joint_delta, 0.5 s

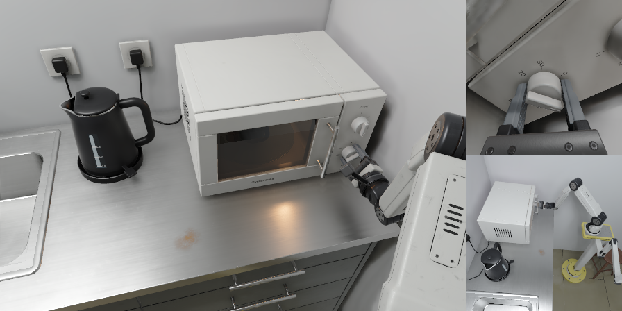R joints 38 54 108 -40 -75 131, 619 -254 97, 100 0 -1, 1 -48 87, 39. Camera 70 226 724, 69 -19 -70, -25 -97 2

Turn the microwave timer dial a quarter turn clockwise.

R500500501499496809461
